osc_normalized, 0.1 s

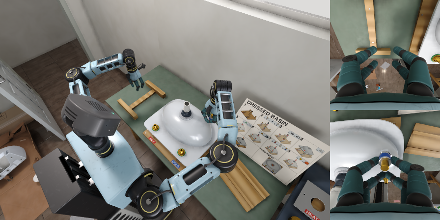R 546 -118 251, -15 1 -99, -7 -100 0, 18, tips 18 -17 131, 19 17 130, -19 6 127, -19 -5 127. L 424 369 250, -1 0 -100, 0 -100 0, 34, tips 18 25 131, 19 -25 131, -19 -25 131, -19 24 131. Base. Camera 86 -344 1013, 35 47 -81, 73 -68 -7

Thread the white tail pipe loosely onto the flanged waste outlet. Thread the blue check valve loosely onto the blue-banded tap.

[-0.008, -0.002, 0.005, 0.000, 0.000, 0.000, 0.95, 0.000, 0.000, 0.000, 0.000, 0.000, 0.000, 0.000, 0.000, 0.000, 0.000, 0.000, 0.000, -0.009, -0.002, 0.005, 0.000, 0.000, 0.000, 0.40, 0.000, 0.000, 0.000, 0.000, 0.000, 0.000, 0.000, 0.000, 0.000, 0.000, 0.000, 0.000, 0.000, 0.000, 0.000]
